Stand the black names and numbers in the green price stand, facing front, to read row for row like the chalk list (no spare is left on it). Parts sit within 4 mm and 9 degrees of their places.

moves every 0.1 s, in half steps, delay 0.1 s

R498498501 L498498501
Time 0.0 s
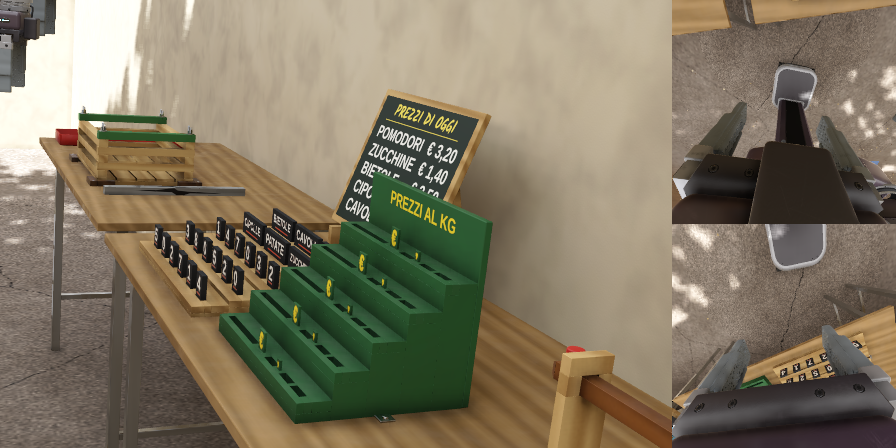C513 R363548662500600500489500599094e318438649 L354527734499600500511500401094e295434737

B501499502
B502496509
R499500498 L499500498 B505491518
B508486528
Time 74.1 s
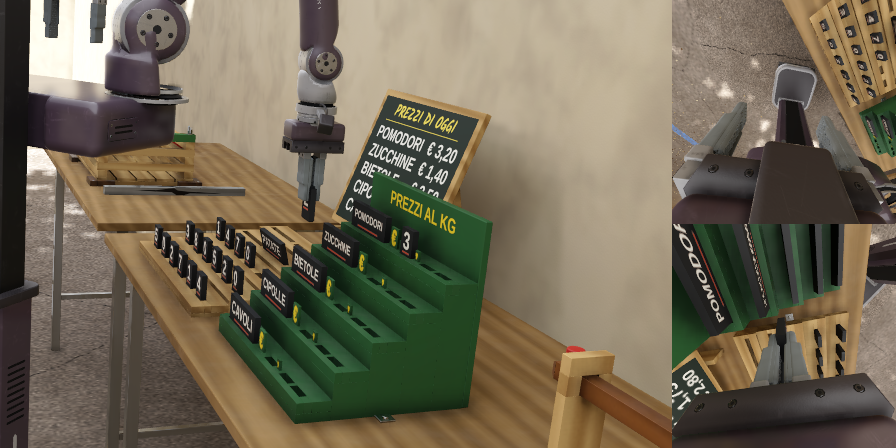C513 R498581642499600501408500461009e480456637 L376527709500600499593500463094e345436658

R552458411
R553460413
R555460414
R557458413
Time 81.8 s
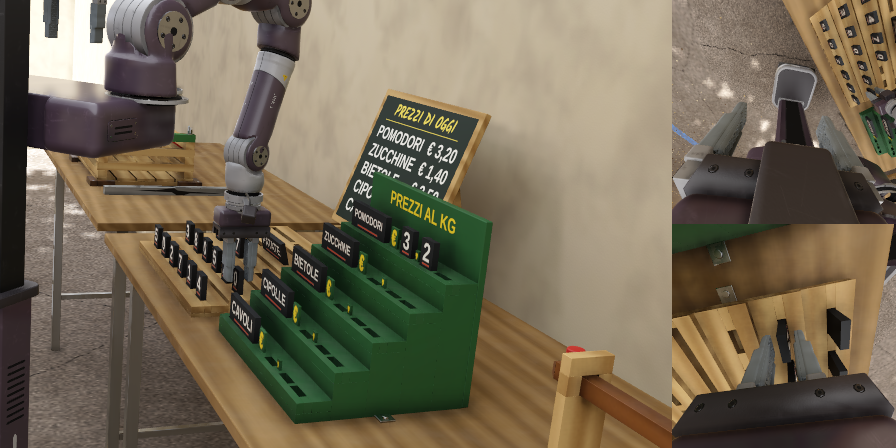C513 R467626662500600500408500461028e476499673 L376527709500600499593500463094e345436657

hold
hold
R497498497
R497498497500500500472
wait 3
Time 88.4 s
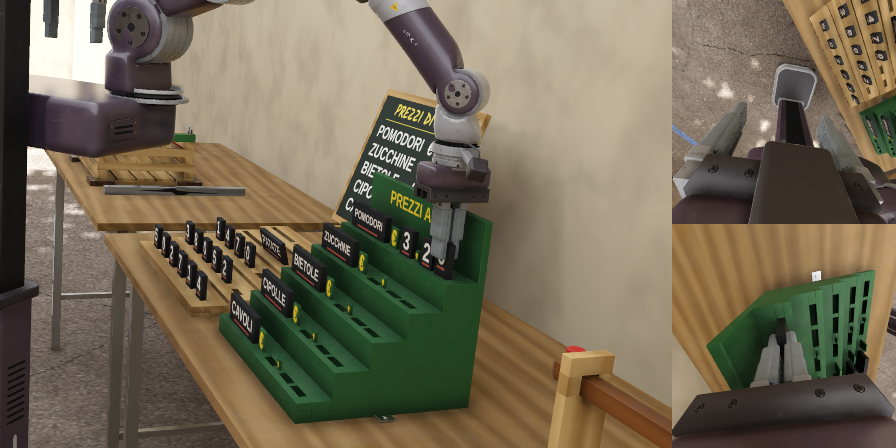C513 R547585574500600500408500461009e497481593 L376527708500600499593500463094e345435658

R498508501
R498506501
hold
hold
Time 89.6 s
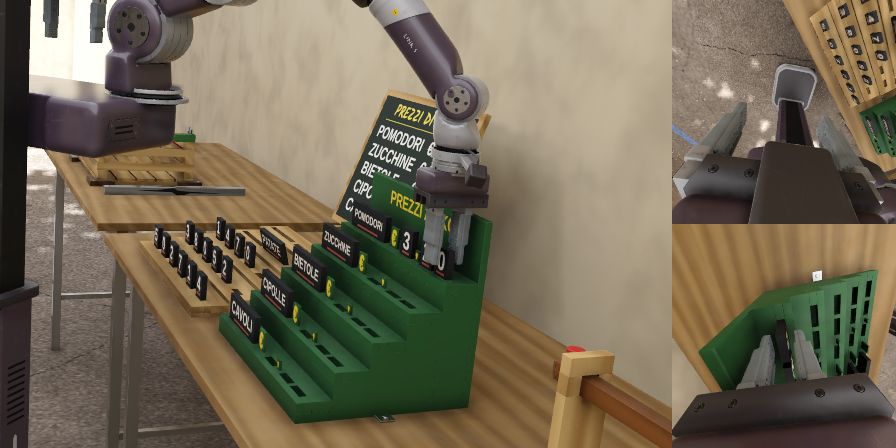C513 R547586574500600500408500462028e498482593 L376527708500600499593500463094e345435658

R487436510
R466434531
R443446550
R427470566
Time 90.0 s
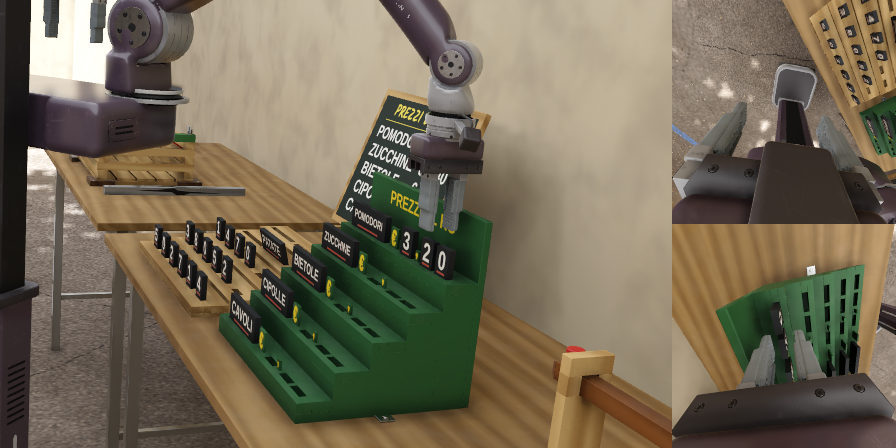C513 R543574578500600500408500461028e493472595 L377527708500600499593500463094e345435658

R419494574
R417508575
R416518576
R416522576
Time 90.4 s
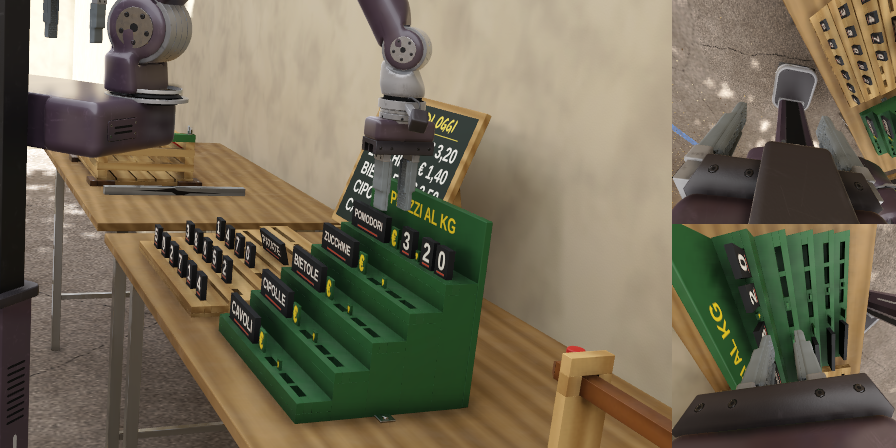C513 R526573594501600499408500461028e484460604 L376527708500600499593500463094e345435658

R416522576
R416522576
R417522575
R419522574e491496544
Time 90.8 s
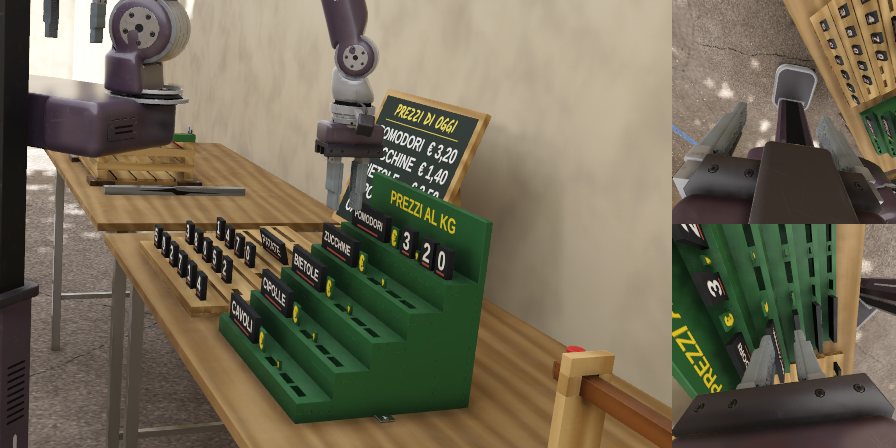C513 R509577610500600499408500462028e479456612 L376527708500600499593500463094e345435658

R417524575e493498547
R416524576e492502554
R416522576
R417522575
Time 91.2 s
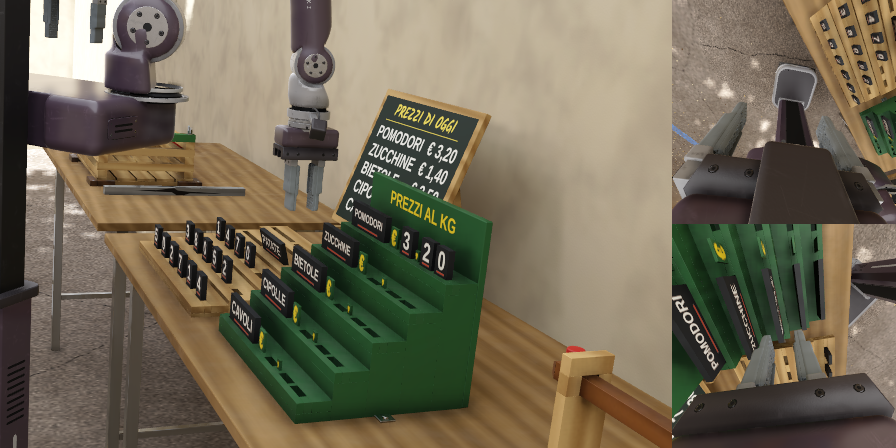C513 R492582627500600499408500461028e477456623 L376527708500600499593500463094e346435658

R417522575
R417522575
R418522577
R417522575e449522587
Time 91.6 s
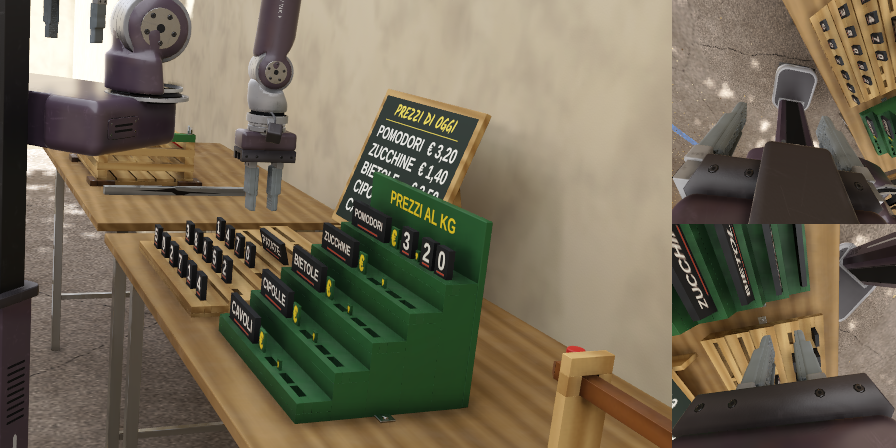C513 R475588643500600499408500462028e473459640 L377527708500600499593500463094e346435658

R419524574e446526590
R421532573e442534590
R426544569e441546588
R431556562e441558579 Le499500498
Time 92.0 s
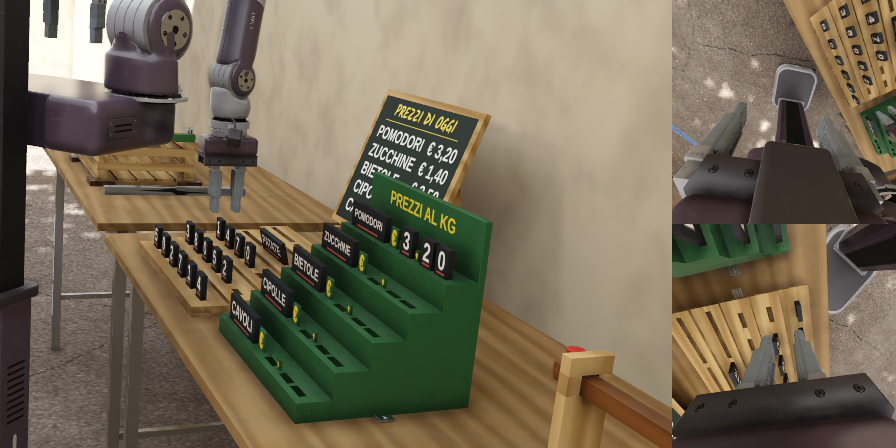C513 R458594659501600498408500461028e461465660 L376527709500600499593500463094e346435658

R440570556
R450586545
R468594530
R481596517
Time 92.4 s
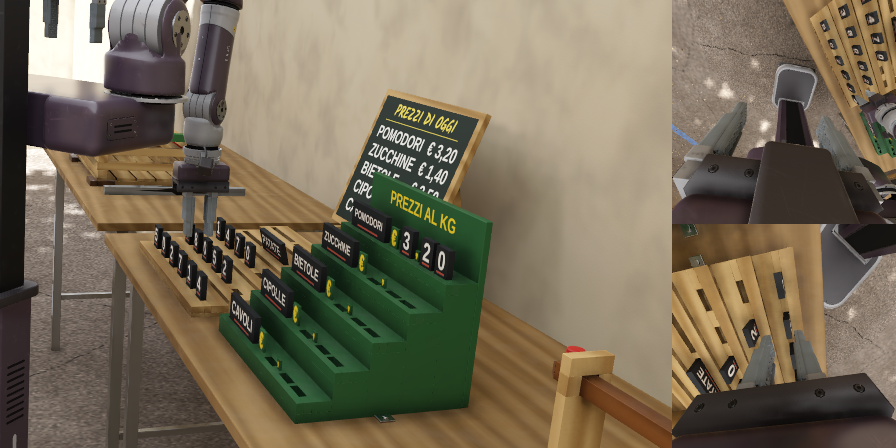C513 R446611670501600498408500461028e449481677 L376527709500600499593500463094e346435658

R492582506
R498558501
R499532498
R498512496
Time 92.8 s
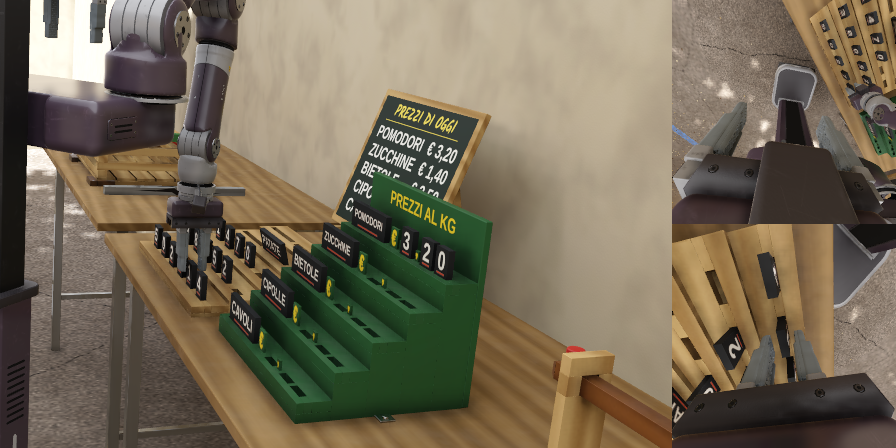C513 R445627672500600499408500461028e447499683 L376527709500600499593500463094e345435658

R499502498
hold
hold
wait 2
R500500496
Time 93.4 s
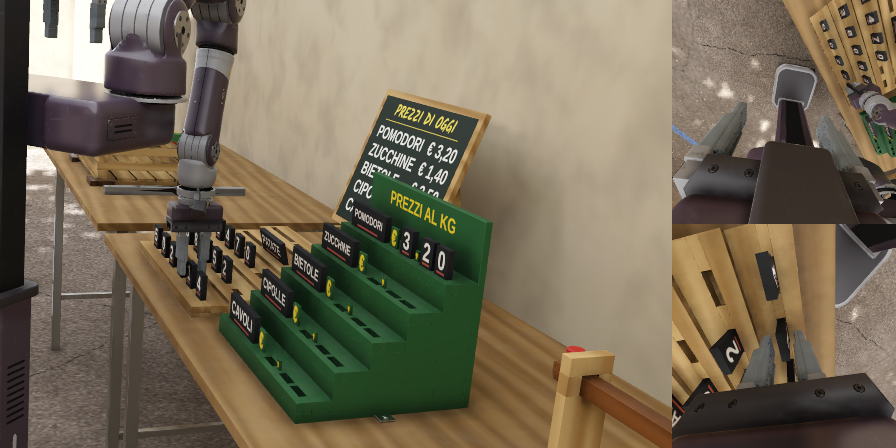C513 R445627671500600499408500461028e448501683 L376527709500600499593500463094e346435658

hold
hold
hold
R500498500502500499472
hold
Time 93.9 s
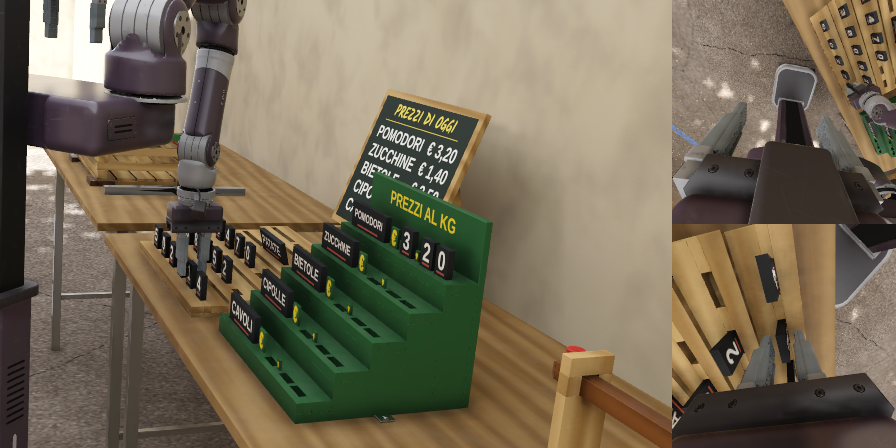C513 R445628671500600500408500461028e448501683 L376527709500600499593500463094e346435658

hold
hold
R499496498
R499492498
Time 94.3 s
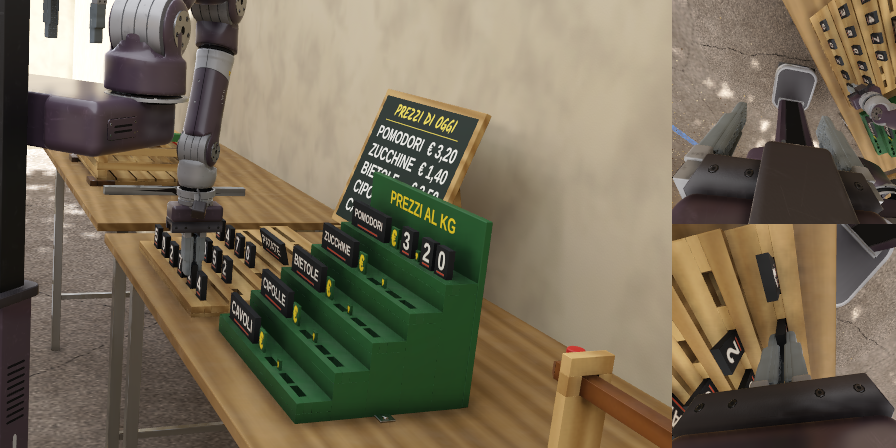C513 R445628671500600500408500461009e448501683 L376527709500600499593500463094e346435658

R500472496
R502440495
R510416489
R526406475
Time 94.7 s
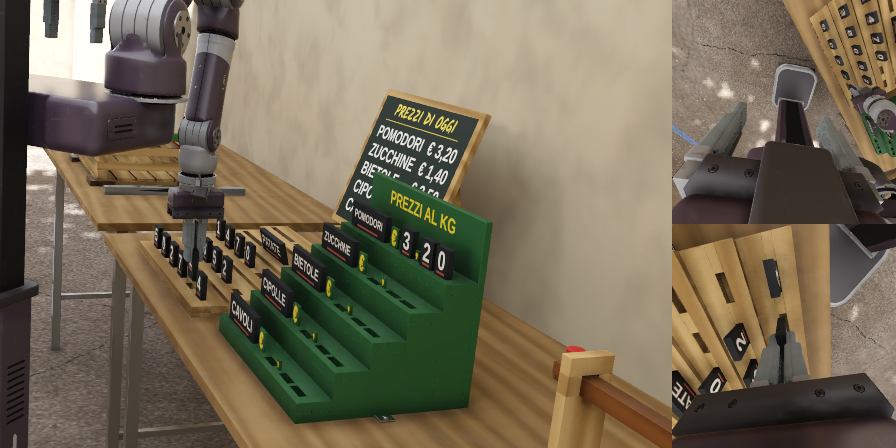C513 R445619671501600501408501461009e448494682 L376527709500600499593500463094e346435658

R547414459498500501500
R566434446
R579448438
R582456434
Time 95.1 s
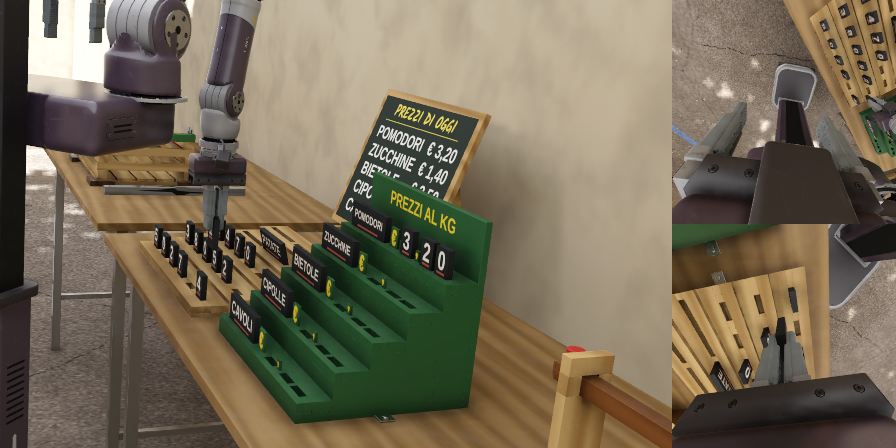C513 R456602662499600501408500461009e458476669 L376527709500600499593500463094e346435658

R582458434
R582458434
R582456434
R579456431e535460418 Le500502500
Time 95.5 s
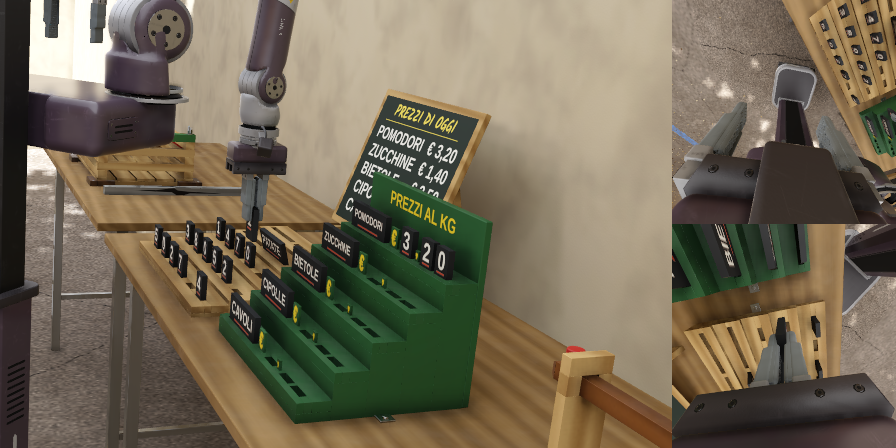C513 R475593648499600501408500461009e473466649 L376527709500600499593500463094e346435658

R577456432e527462424
R577458432e506470427
R576456430
R576454426
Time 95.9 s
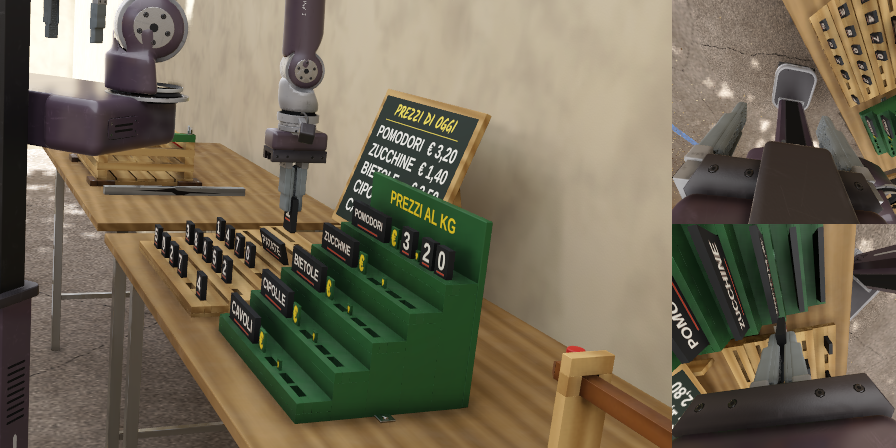C513 R492584633500600500408500461009e478458632 L377527708500600499593500463094e346435658

R573454423
R572456421
R571456419
R567456419
